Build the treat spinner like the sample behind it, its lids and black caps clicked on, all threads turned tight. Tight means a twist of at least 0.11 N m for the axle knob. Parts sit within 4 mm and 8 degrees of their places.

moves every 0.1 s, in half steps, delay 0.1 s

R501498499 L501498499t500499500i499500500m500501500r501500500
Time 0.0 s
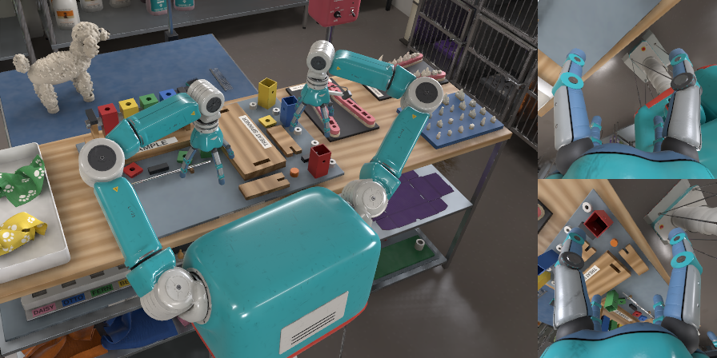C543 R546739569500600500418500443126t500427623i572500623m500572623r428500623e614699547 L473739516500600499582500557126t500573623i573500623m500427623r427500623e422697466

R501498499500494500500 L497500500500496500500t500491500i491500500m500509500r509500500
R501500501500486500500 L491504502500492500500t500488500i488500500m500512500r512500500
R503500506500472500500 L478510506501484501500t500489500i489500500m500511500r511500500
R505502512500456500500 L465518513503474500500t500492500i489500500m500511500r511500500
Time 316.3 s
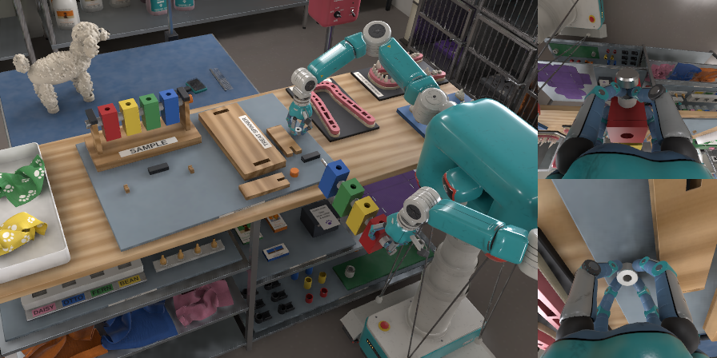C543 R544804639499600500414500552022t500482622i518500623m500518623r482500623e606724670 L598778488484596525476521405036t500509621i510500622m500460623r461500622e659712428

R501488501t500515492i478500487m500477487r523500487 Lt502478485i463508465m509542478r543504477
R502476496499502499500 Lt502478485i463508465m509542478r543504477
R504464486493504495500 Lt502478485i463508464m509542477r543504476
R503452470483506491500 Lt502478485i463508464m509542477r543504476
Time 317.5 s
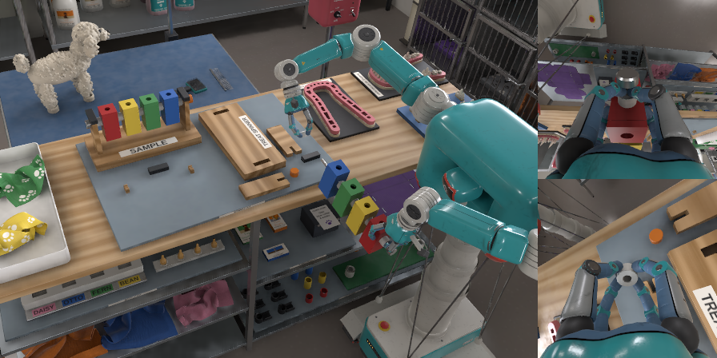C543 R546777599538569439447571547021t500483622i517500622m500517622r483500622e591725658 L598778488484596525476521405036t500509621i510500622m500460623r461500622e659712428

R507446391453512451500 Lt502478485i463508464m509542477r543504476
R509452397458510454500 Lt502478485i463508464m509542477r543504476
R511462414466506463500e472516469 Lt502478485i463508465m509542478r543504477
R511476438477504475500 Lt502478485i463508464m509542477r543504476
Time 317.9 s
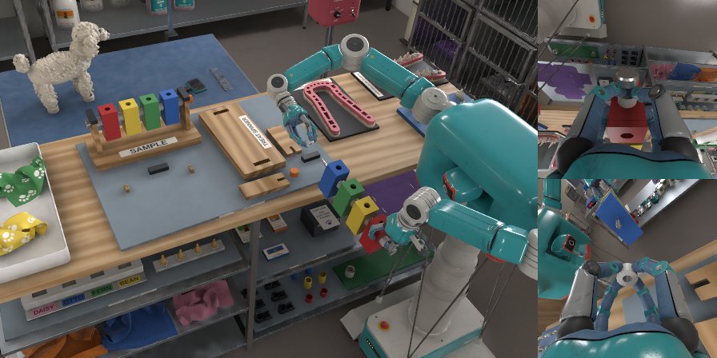C543 R548766575551530419481595523021t500483622i517500622m500517622r483500622e582730651 L598778488484596525476521405036t500509621i510500622m500460623r461500622e659712428

R509486462488502487500 Lt502478485i463508464m509542477r543504476
R508492482495500494500 Lt502478485i463508464m508542477r543504476
Lt502478485i463508465m508542478r543504477
Lt502478485i463508465m508542478r543504477
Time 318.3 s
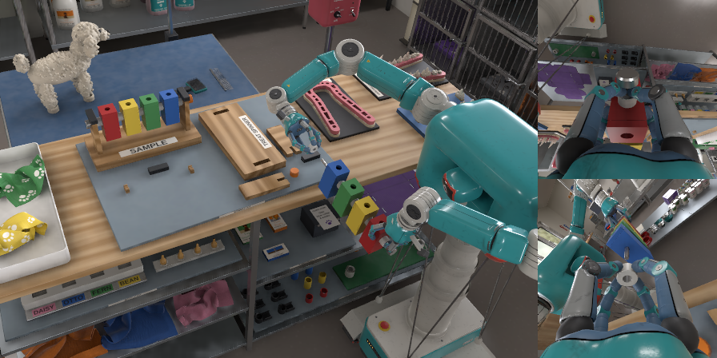C543 R549764568552518417491598515021t500483622i517500622m500517622r483500622e581731649 L598778488484596525476521405036t500509621i510500622m500460623r461500622e659712428

Lt502478485i463508464m508542477r543504476
Lt502478485i463508464m508542477r543504476
Lt502478485i463508464m508542477r543504476
Lt502478485i463508465m508542478r543504477
R504498502 Lt502478485i463508465m508542478r543504477
Lt502478485i463508465m508542478r543504477
Lt502478485i463508464m508542477r543504476
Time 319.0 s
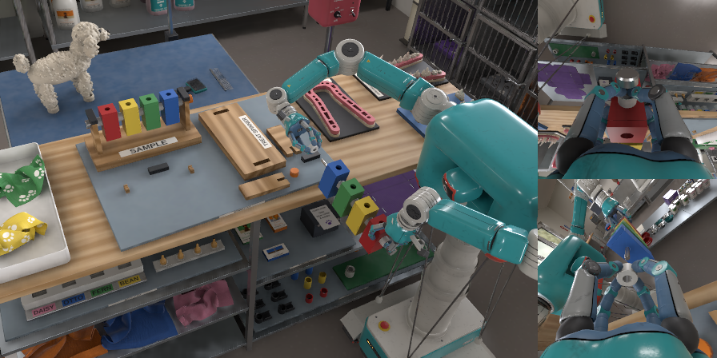C543 R549764568552518417490598515021t500483622i517500622m500517623r483500622e581731649 L598778488484596525476521405036t500509621i510500622m500460623r461500622e659712428

Lt502478485i463508464m508542477r543504476
Lt502478485i463508465m508542478r543504477
Lt502478485i463508465m508542478r543504477
R504496499 Lt502478485i463508465m508542478r543504477
R504496496 Lt502478485i463508465m508542478r543504477
R505498493 Lt502478485i463508465m508542478r543504477
R508498490 Lt502478485i463508465m508542477r543504476
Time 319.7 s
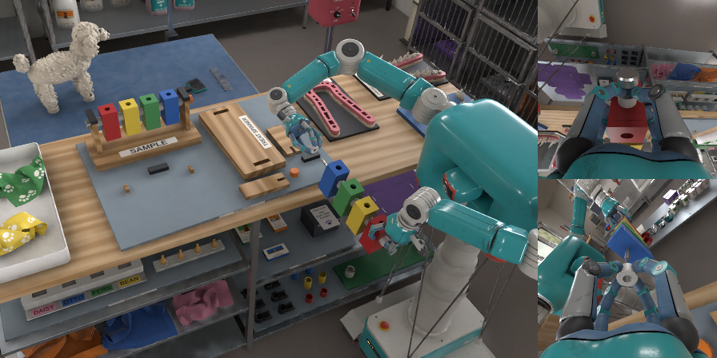C543 R550764567552518416490598515021t500483622i517500622m500517622r483500622e581731649 L598778488484596525476521405036t500509621i510500622m500460623r461500622e659712428

R508498490497500500500 Lt502478485i463508465m508542477r543504476
R506496492i478499488m499477487r523499487 Lt502478485i463508465m508542478r543504477
R506498492 Lt502478485i463508465m508542478r543504477
R508498490 Lt502478485i463508465m508542477r543504476
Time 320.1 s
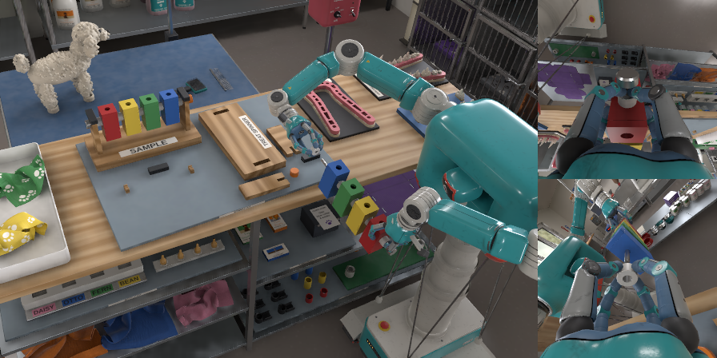C543 R551764565552517416491599514021t500483622i517500622m500517622r483500622e580731649 L598778488484596525476521405036t500509621i510500622m500460623r461500622e659712428

R508498490i478499488m499477487r523499487 Lt502478485i463508465m508542477r543504476
R508496490i478499488m499477487r523499487 Lt502478485i463508465m508542477r543504476
R508496490i478499488m499477487r523499487 Lt502478485i463508465m508542477r543504476
R508498490i478499488m499477487r523499487 Lt502478485i463508465m508542477r543504476
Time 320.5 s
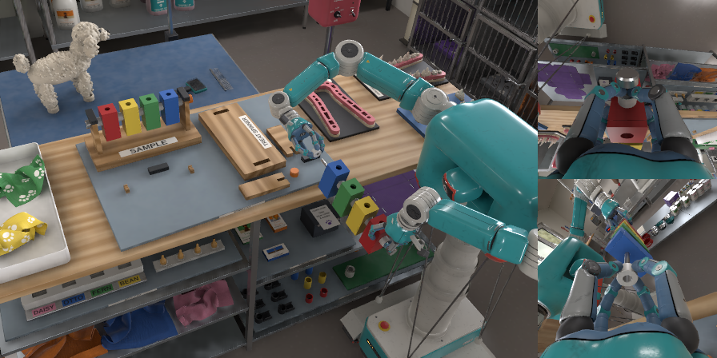C543 R552764563552517416490599514021t500483622i517500622m500517622r483500622e580731648 L598778488484596525476521405036t500509621i510500622m500460623r461500622e659712428

R509500492499500499500i478499488m499477487r523499487 Lt502478485i463508465m508542477r543504476
R509500492i478499488m499477487r523499487 Lt502478485i463508465m508542477r543504476
R510500493i478499488m499477487r523499487 Lt502478485i463508465m508542477r543504476
R512502495t500515493i478499488m499477487r523499487 Lt502478485i463508465m508542477r543504476
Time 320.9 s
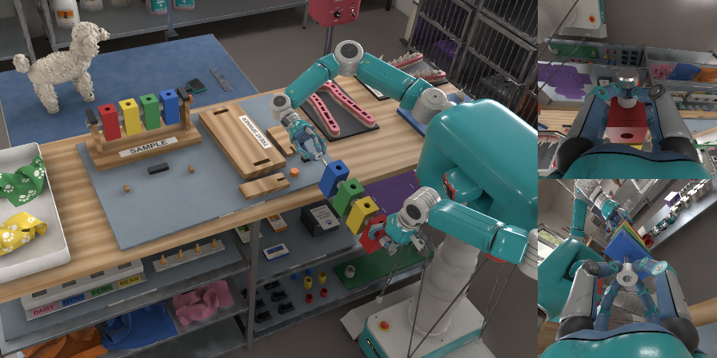C543 R553765561552516416491599514021t500483622i517500622m500517622r483500622e580732648 L598778488484596525476521405036t500509621i510500622m500460623r461500622e659712428

R510502496i478499488m499477487r523499487 Lt502478485i463508465m508542477r543504476
R510502496i478499487m499477486r523499487 Lt502478485i463508465m508542477r543504476
R510502493i478499487m499477486r523499487 Lt502478485i463508465m508542477r543504476
R510502493t500515492i478499487m499477486r523499487 Lt502478485i463508465m508542477r543504476
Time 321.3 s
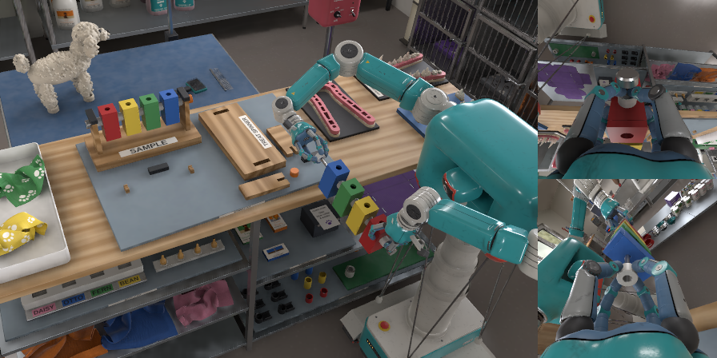C543 R555766559552516416491599514021t500483622i517500622m500517622r483500622e580732648 L598778488484596525476521405036t500509621i510500622m500460623r461500622e659712428

R510500493i478499487m499477487r523499487 Lt502478485i463508465m508542477r543504476
R509500495i478499487m499477487r523499487 Lt502478485i463508465m508542477r543504476
R507498493i478499487m498477487r523499487 Lt502478485i463508465m508542477r543504476
R508498490i478499487m498477487r523499487 Lt502478485i463508465m508542477r543504476
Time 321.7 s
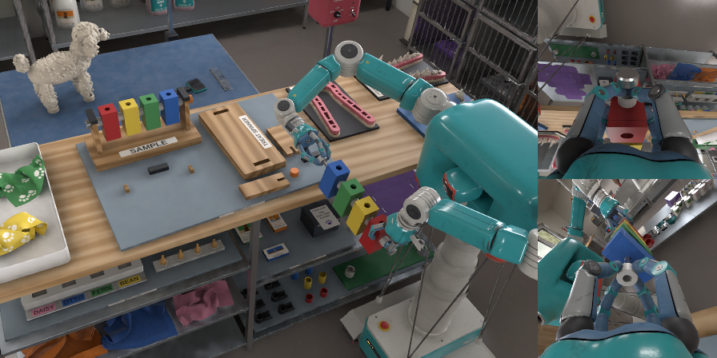C543 R556767558552516416491599514021t500483622i517500622m500517622r483500622e580732648 L598778488485596525476521405036t500509621i510500622m500460623r461500622e659712428

R508498490i478499487m498477487r523499487 Lt502478485i463508465m508542477r543504476
R508498490i478499487m498477487r523499487 Lt502478485i463508465m508542477r543504476
R508498490i478499487m498477487r523499487 Lt502478485i463508465m508542477r543504476
R509498492i478499487m498477487r523499487 Lt502478485i463508465m508542477r543504476
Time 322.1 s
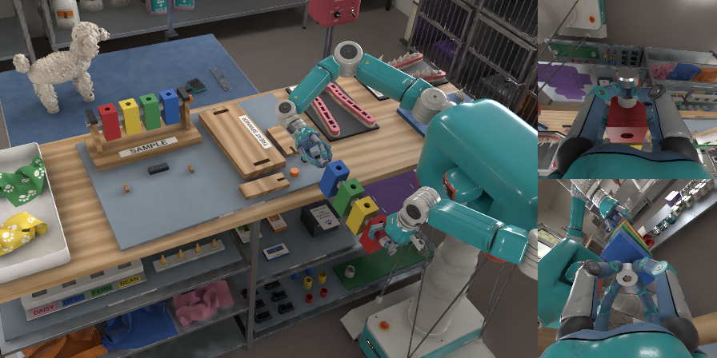C543 R558767555552516416491599514021t500483622i517500622m500517622r483500622e579732647 L598778488485596525476521405036t500509621i510500622m500460623r461500622e659712428

R509498492i478499488m498477487r523499487 Lt502478485i463508465m508542477r543504476
R508498490i478499488m498478487r523499487 Lt502478485i463508465m508542477r543504476
R508498490i478499487m498478487r523499487 Lt502478485i463508465m508542477r543504476
R506498492i478498487m498478487r523498487 Lt502478485i463508465m508542477r543504476
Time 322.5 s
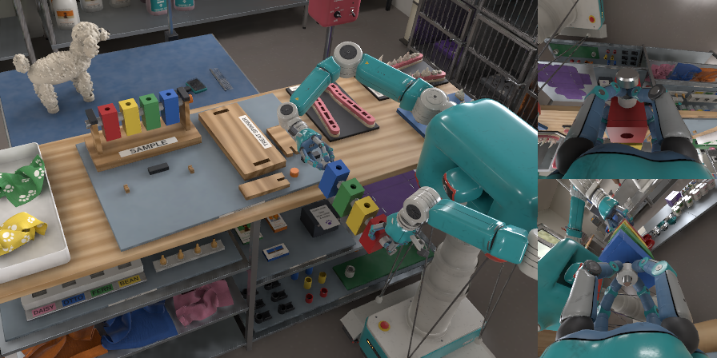C543 R559767553552516416491599514021t500483622i517500622m500517622r483500622e579733647 L598778488484596525476521405036t500509621i510500622m500460623r461500622e659712428

R507498493i478498487m498477487r523498487 Lt502478485i463508465m508542477r543504476
R509498492i478498488m498478487r523498487 Lt502478485i463508465m508542477r543504476
R508498490i478498488m498478487r523498487 Lt502478485i463508465m508542477r543504476
R508498490i478498488m498478487r522498487 Lt502478485i463508465m508542477r543504476
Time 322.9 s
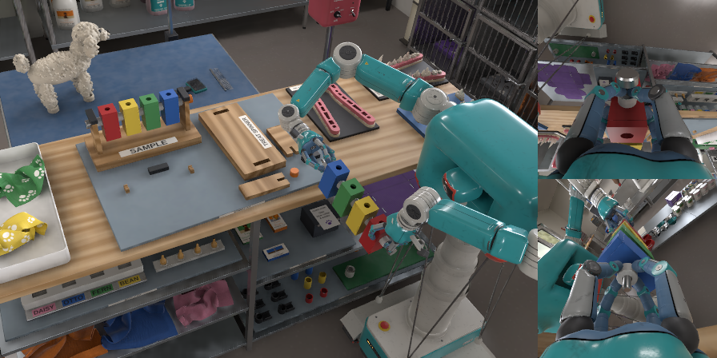C543 R560767551552516416491599514021t500483622i517500622m500517622r483500622e579733646 L598778488484596525476521405036t500509621i510500622m500460623r461500622e659712428

R508498490i478498487m498478487r522498487e497494494 Lt502478485i463508465m508542477r543504476
R508498490i478498487m498478487r522498487 Lt502478485i463508465m508542477r543504476
R508498490i478498488m498478487r523498487 Lt502478485i463508465m508542477r543504476
R507500493i478498488m498478487r523498487 Lt502478485i463508465m508542477r543504476
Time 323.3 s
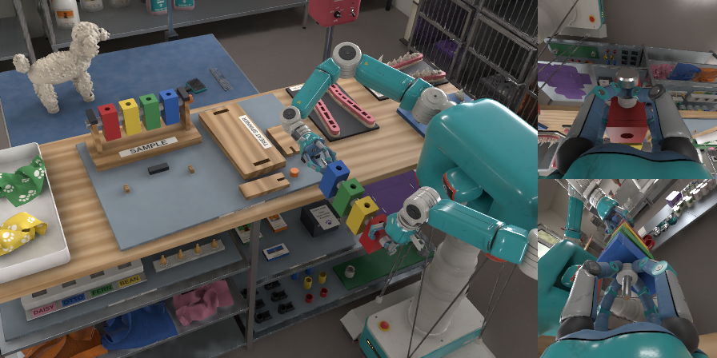C543 R561768549552516416491599514021t500483622i517500622m500517622r483500622e578732645 L598778488484596525476521405036t500509621i510500622m500460623r461500622e659712428

R506498495i478498487m498478487r522498487 Lt502478485i463508465m508542477r543504476
R506496495i478498487m498478487r522498487 Lt502478485i463508465m508542477r543504476
Ri478498487m498478487r522498487 Lt502478485i463508465m508542477r543504476
Ri478498488m498478487r523498487 Lt502478485i463508465m508542477r543504476
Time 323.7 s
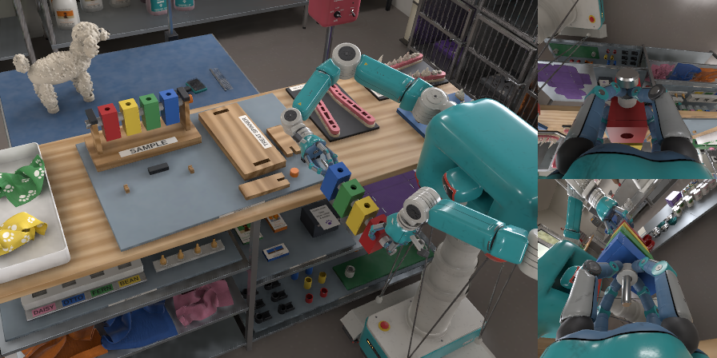C543 R562768547552516416491599514021t500483622i517500622m500517622r483500622e578732645 L598778488485596525476521405036t500509621i510500623m500460622r461500622e659712428

Ri478498488m498478487r523498487 Lt502478485i463508465m508542477r543504476
Ri478498488m498478487r522498487 Lt502478485i463508465m508542477r543504476
Rt500511495i484499492m498484492r516499492 Lt502478485i463508465m508542477r543504476
Rt500503499i495500498m500495498r505500498 Lt502478485i463508465m508542477r543504476
Rt500499500i501500500m500501500r499500500 Lt502478485i463508465m508542477r543504476
Rt500498500i502500500m500502500r498500500 Lt502478485i463508465m508542477r543504476
Rt500497500i503500500m500503500r497500500 Lt502478485i463508465m508542477r543504476
Rt500496500i504500500m500504500r496500500 Lt502478485i463508465m508542477r543504476
Rt500493500i508500500m500508500r493500500 Lt502478485i463508465m508542477r543504476
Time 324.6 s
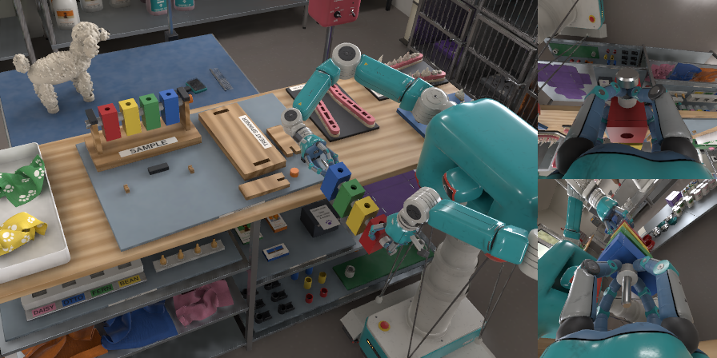C543 R562768547552516416491599514027t500480623i520500623m500520623r479500623e578732645 L598778488484596525476521405036t500509621i510500622m500460623r461500622e659712428

Ri509500500m500509500 Lt502478485i463508465m508542477r543504476
Rt500495500i509500500m500509500 Lt502478485i463508465m508542477r543504476
Ri507500501m500507501 Lt502478485i463508465m508542477r543504476
R501498501i501500501 Lt502478485i463508465m508542477r543504476
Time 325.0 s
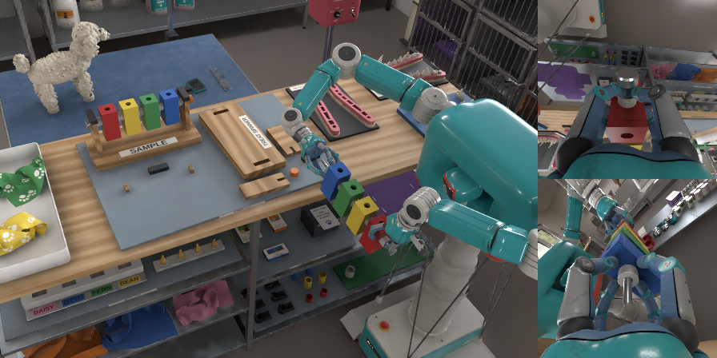C543 R562768547552516416491599514042t500473623i529500623m500529622r474500623e578732645 L598778488484596525476521405036t500509621i510500622m500460623r461500622e659712428

R498496507i498500500 Lt502478485i463508465m508542477r543504476
R495494515t500504499i494500498m500495499r505500499 Lt502478485i463508465m508542477r543504476
R489492526t500509497i487500496m500486496r513500496 Lt502478485i463508465m508542477r543504476
R481490536t500513495i483500493m500480493r518500493 Lt502478485i463508465m508542477r543504476
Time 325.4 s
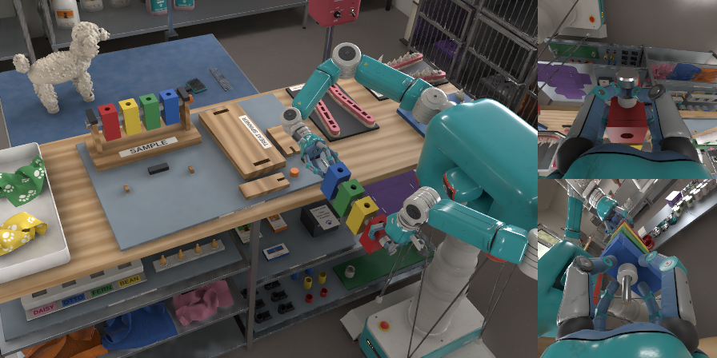C543 R561768549552516416491599514042t500474622i527500622m500529623r475500622e578732646 L598778488484596525476521405036t500509621i510500622m500460623r461500622e659712428

R478490544500500503500t500496501i503500501m500501501r495500501 Lt502478485i463508465m508542477r543504476
R481496547503496506500t500492503i509500503 Lt502478485i463508465m508542477r543504476
R492510545509488516500 Lt502478485i463508465m508542477r543504476
R508526539516480526500i505500502 Lt502478485i463508465m508542477r543504476
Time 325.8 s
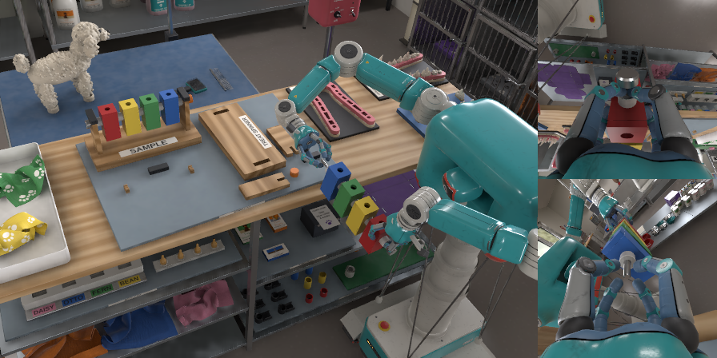C543 R556767559553520418488598515037t500474622i525500622m500525622r476500622e580732648 L598778488484596525476521405036t500509621i510500622m500460623r461500622e659712428

R521544532521470538500r497500501e499484493 Lt502478485i463508465m508542477r543504476
R527558530526462549500e496480487 Lt502478485i463508465m508542477r543504476
R521562529527458557500e496480487 Lt502478485i463508465m508542477r543504476
R510560534528456558500 Lt502478485i463508465m508542477r543504476
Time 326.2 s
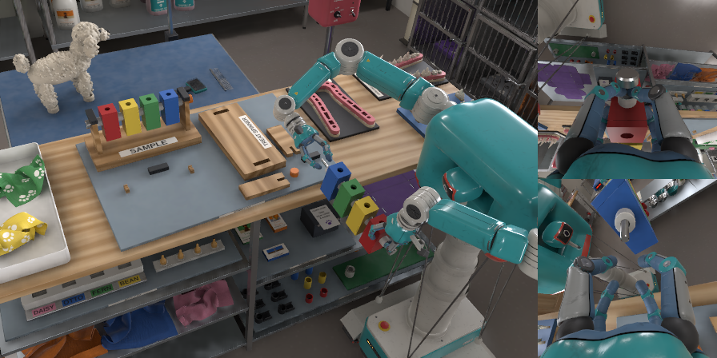C543 R560779566560550437453585523041t500473623i528500623m500527623r472500623e580728646 L598778488485596525476521405036t500509621i510500622m500460623r461500622e659712428

R494554538528456561500 Lt502478485i463508465m508542477r543504476
R480548540528456561500 Lt502478485i463508465m508542477r543504476
R466536539528456561500 Lt502478485i463508465m508542477r543504476
R453526537527456559500 Lt502478485i463508465m508542477r543504476
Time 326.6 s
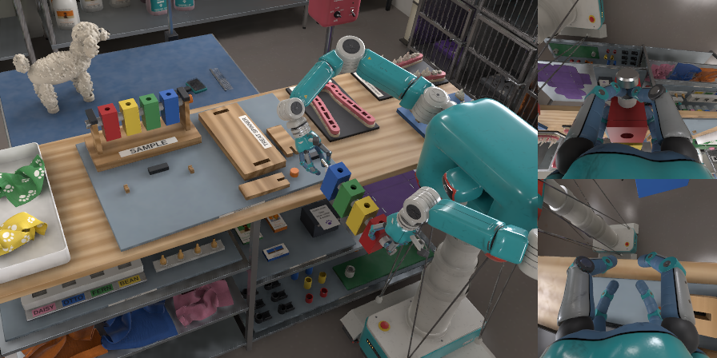C543 R557792575545584469415550515042t500472623i528500623m500527623r472500623e579724644 L598778488484596525476521405036t500509621i510500622m500460623r461500622e659712428

R446514533526458558500 Lt502478485i463508465m508542477r543504476
R443508527523462555500e501480489 Lt502478485i463508465m508542477r543504476
R451506517519470545500 Lt502478485i463508465m508542477r543504476
R464504511513478532500 Lt502478485i463508465m508542477r543504476
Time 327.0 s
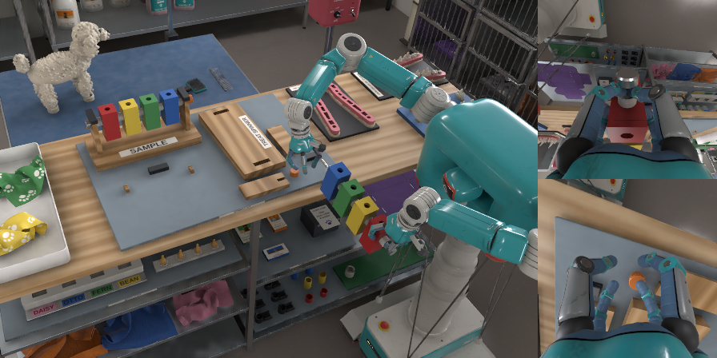C543 R546796582515599493401514495042t500472623i528500623m500527623r472500623e579722642 L598778488485596525476521405036t500509621i510500622m500460623r461500622e659712428

R481506506508488517500 Lt502478485i463508465m508542477r543504476
R493506504 Lt502478485i463508465m508542477r543504476
R501504501500500503500 Lt502478485i463508465m508542477r543504476
Lt502478485i463508465m508542477r543504476
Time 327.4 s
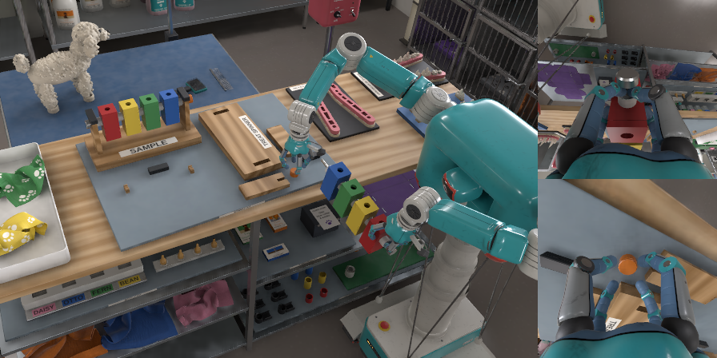C543 R540798583500600500401500485042t500472623i528500623m500527623r472500623e579721641 L598778488484596525476521405036t500509621i510500622m500460623r461500622e659712428

Lt502478485i463508465m508542477r543504476
R501496501 Lt502478485i463508465m508542477r543504476
R501498501 Lt502478485i463508465m508542477r543504476
R501504501 Lt502478485i463508465m508542477r543504476
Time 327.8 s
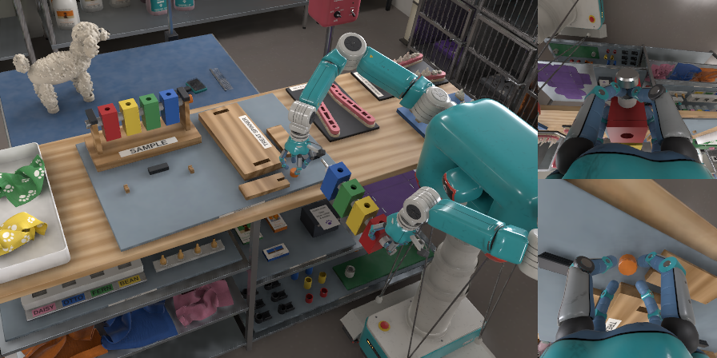C543 R540798583499600500401499485042t500472623i528500623m500527623r472500623e579721641 L598778488484596525476521405036t500509621i510500622m500460623r461500622e659712428

R501510501501500499500 Lt502478485i463508465m508542477r543504476
R500518500 Lt502478485i463508465m508542477r543504476
R500522500 Lt502478485i463508465m508542477r543504476
R501518501 Lt502478485i463508465m508542477r543504476
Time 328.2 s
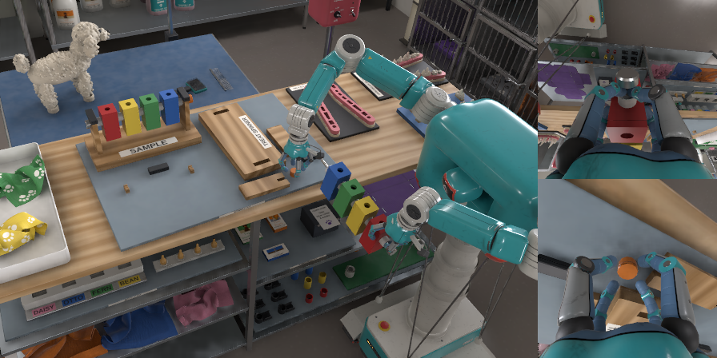C543 R539802583500600500401500485042t500472623i528500623m500527623r472500623e578723640 L598778488484596525476521405036t500509621i510500622m500460623r461500622e659712428

R504510502 Lt502478485i463508465m508542477r543504476
R503504500 Lt502478485i463508465m508542477r543504476
Lt502478485i463508465m508542477r543504476
R501496501 Lt502478485i463508465m508542477r543504476
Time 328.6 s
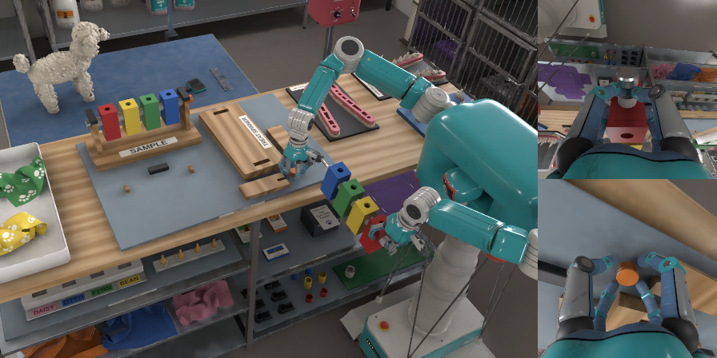C543 R539804583500600500401500485042t500472623i528500623m500527623r472500623e577724640 L598778488484596525476521405036t500509621i510500622m500460623r461500622e659712428

Lt502478485i463508465m508542477r543504476
Lt502478485i463508465m508542477r543504476
Rt500501500i499500500r501500500 Lt502478485i463508465m508542477r543504476
Rt500505500i495500500m500496500r505500500 Lt502478485i463508465m508542477r543504476
Lt502478485i463508465m508542477r543504476
Rt500505500i495500500m500495500r505500500 Lt502478485i463508465m508542477r543504476
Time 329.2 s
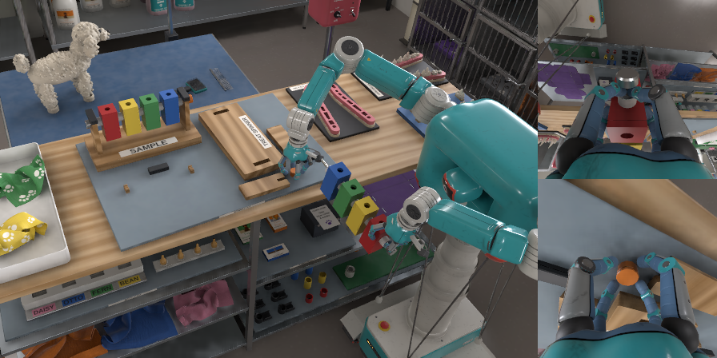C543 R539804583500600500401500485037t500475623i526500623m500526623r474500623e577724640 L598778488484596525476521405036t500509621i510500622m500460623r461500622e659712428

Rt500505500i495500500m500495500r505500500 Lt502478485i463508465m508542477r543504476
Rt500505500i495500500m500495500r505500500 Lt502478485i463508465m508542477r543504476
Rt500505500i495500500m500495500r505500500 Lt502478485i463508465m508542477r543504476
Rt500501500i497500500m500499500r505500500 Lt502478485i463508465m508542477r543504476
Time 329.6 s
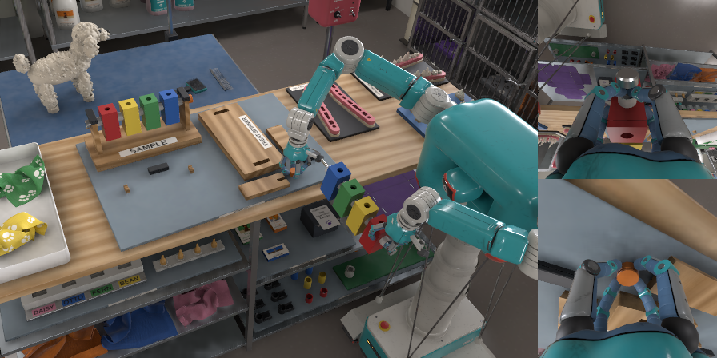C543 R539804583500600500401500485027t500481624i521500624m500521623r480500623e577724640 L598778488484596525476521405036t500509621i510500622m500460623r461500622e659712428

Rt500504498i494500497m500494497r506500497 Lt502478485i463508465m508542477r543504476
Rt500511495i485500493m500485493r515500493 Lt502478485i463508465m508542477r543504476
Rt500517491i477500487m500477487r522500487 Lt502478485i463508465m508542477r543504476
R503492500t500517491i476500486m500476487r523500486 Lt502478485i463508465m508542477r543504476
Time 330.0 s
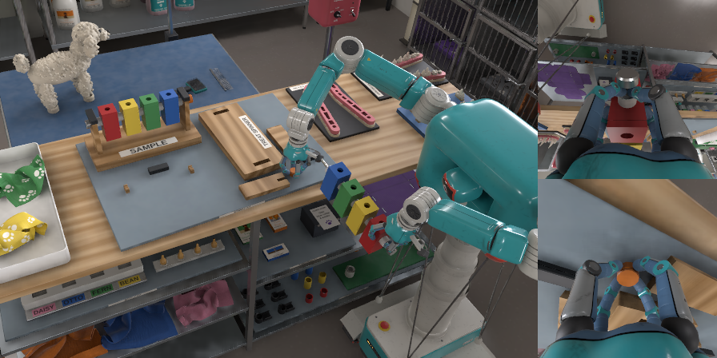C543 R539804583500600500401500485023t500483623i519500623m500519622r482500623e577724640 L598778488484596525476521405036t500509621i510500622m500460623r461500622e659712428

R503484500 Lt502478485i463508465m508542477r543504476
R503470500494502497500r522500487 Lt502478485i463508465m508542477r543504476
R504454499488504492500i477500487 Lt502478485i463508465m508542477r543504476
R507444493474510483500 Lt502478485i463508465m508542477r543504476
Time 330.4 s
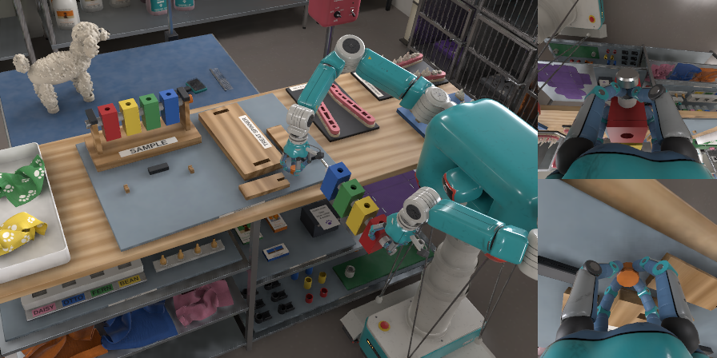C543 R540800583502600497401501486023t500483623i518500623m500519622r482500622e578723641 L598778488484596525476521405036t500509621i510500622m500460623r461500622e659712428

R510438488459516473500 Lt502478485i463508465m508542477r543504476
R513436488449522462500 Lt502478485i463508465m508542477r543504476
R515436484443524455500e516508526 Lt502478485i463508465m508542477r543504476
R515436481440522449500 Lt502478485i463508465m508542477r543504476
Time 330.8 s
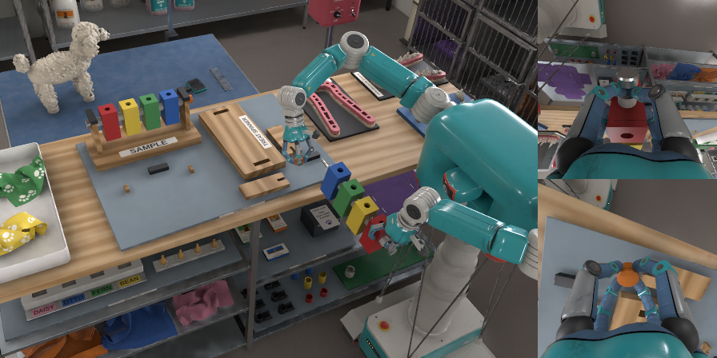C543 R543785579525588460403526496023t500483623i518500623m500519622r482500622e583723648 L598778488484596525476521405036t500509621i510500622m500460623r461500622e659712428

R514434479440520446500 Lt502478485i463508465m508542477r543504476
R517438480442518442500 Lt502478485i463508465m508542477r543504476
R518440478443516441500 Lt502478485i463508465m508542477r543504476
R518446475450510448500 Lt502478485i463508465m508542477r543504476
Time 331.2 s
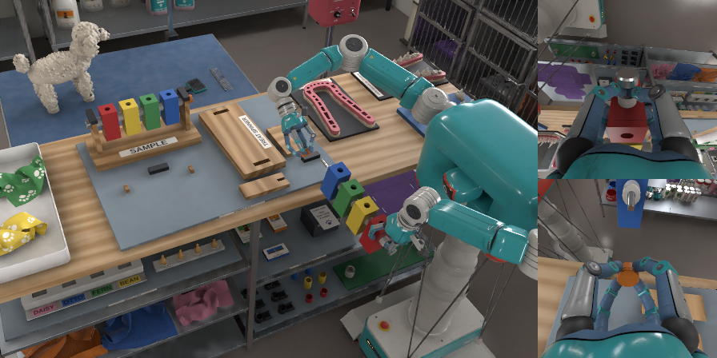C543 R546771573546546424422562490023t500483623i518500623m500519622r482500622e583729651 L598778488484596525476521405036t500509621i510500622m500460623r461500622e659712428

R518456475461506457500 Lt502478485i463508465m508542477r543504476
R515470478473504470500 Lt502478485i463508465m508542477r543504476
R513484485485502484500 Lt502478485i463508465m508542477r543504476
R510492491493500493500 Lt502478485i463508465m508542477r543504476
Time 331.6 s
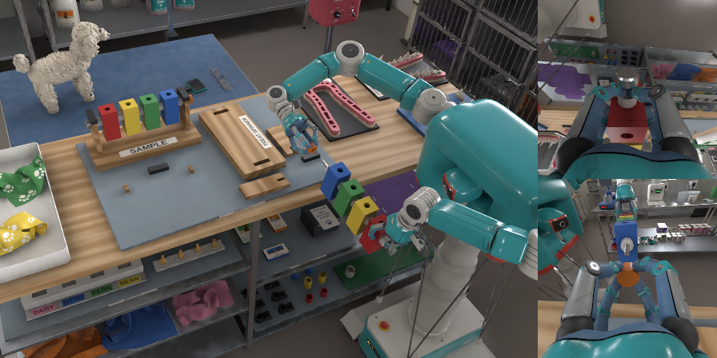C543 R549764569551518416437575478023t500483623i518500623m500519622r482500622e581734651 L598778488484596525476521405036t500509621i510500622m500460623r461500622e659712428

Lt502478485i463508465m508542477r543504476
Lt502478485i463508465m508542477r543504476
Lt502478485i463508465m508542477r543504476
Lt502478485i463508465m508542477r543504476
R503496500 Lt502478485i463508465m508542477r543504476
R503496497 Lt502478485i463508465m508542477r543504476
R506498495 Lt502478485i463508465m508542477r543504476
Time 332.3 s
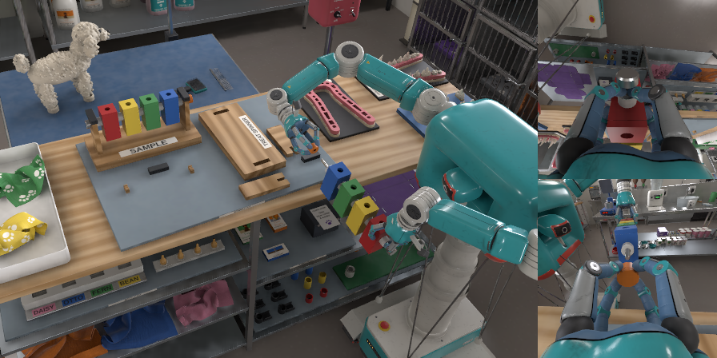C543 R549764568552516416438575477023t500483623i518500623m500519622r482500622e581734650 L598778488484596525476521405036t500509621i510500622m500460623r461500622e659712428

R509498492 Lt502478485i463508465m508542477r543504476
R509496492e500490497 Lt502478485i463508465m508542477r543504476
R509496492e501490499 Lt502478485i463508465m508542477r543504476
R508496490 Lt502478485i463508465m508542477r543504476
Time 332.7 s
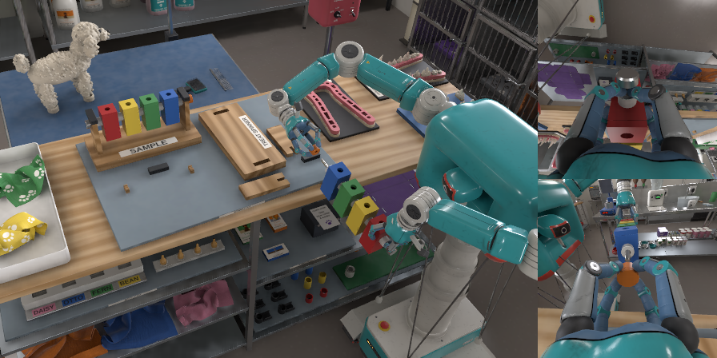C543 R551764566552516416438575477023t500483623i518500623m500519622r482500622e581733650 L598778488484596525476521405036t500509621i510500622m500460623r461500622e659712428

R509498492 Lt502478485i463508465m508542477r543504476
R509498492 Lt502478485i463508465m508542477r543504476
R509496492 Lt502478485i463508465m508542477r543504476
R508496490t500516491m501478488r522500488 Lt502478485i463508465m508542477r543504476
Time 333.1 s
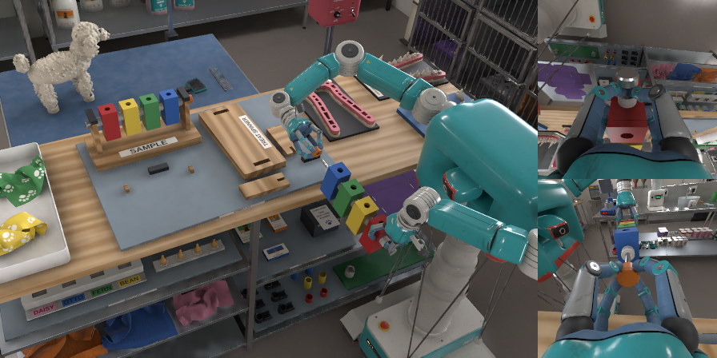C543 R552764564552516416438575477023t500483623i518500623m500519622r482500622e581733650 L598778488484596525476521405036t500509621i510500622m500460623r461500622e659712428

R508496490 Lt502478485i463508465m508542477r543504476
R509498492 Lt502478485i463508465m508542477r543504476
R507500493 Lt502478485i463508465m508542477r543504476
R507502493 Lt502478485i463508465m508542477r543504476
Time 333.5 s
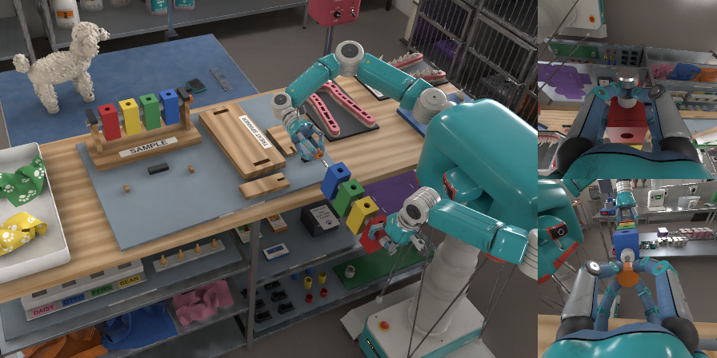C543 R553764562552516416438575477023t500483623i518500623m500519622r482500622e581733650 L598778488484596525476521405036t500509621i510500622m500460623r461500622e659712428

R507502493 Lt502478485i463508465m508542477r543504476
R507504493 Lt502478485i463508466m508542477r543504476
R507504493 Lt502478485i463508466m508542477r543504476
R507502493 Lt502478485i463508465m508542477r543504476
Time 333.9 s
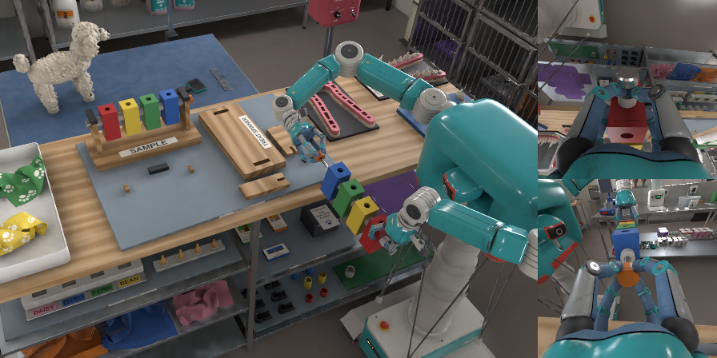C543 R554766560552516416438575477023t500483623i518500623m500519622r482500622e581733649 L598778488484596525476521405036t500509621i510500623m500460623r461500622e659712428

R509500492 Lt502478485i463508465m508542477r543504476
R509498492 Lt502478485i463508466m508542477r543504476
R506496495 Lt502478485i463508466m508542477r543504476
R504496496 Lt502478485i463508466m508542477r543504476
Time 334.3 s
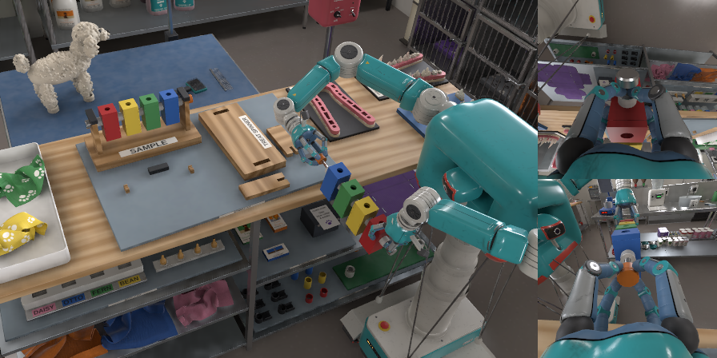C543 R556766558552516416438575477023t500483623i518500623m500519622r482500622e580734649 L598778488485596525476521405036t500509621i510500623m500460623r461500622e659712428

Lt502478485i463508466m508542477r543504476
Lt502478485i463508466m508542477r543504476
Lt502478485i463508466m508542477r543504476
Lt502478485i463508466m508542477r543504476
R503498500514504477500t500514493i480500490m501481491r519500490 Lt502478485i463508466m508542477r543504476
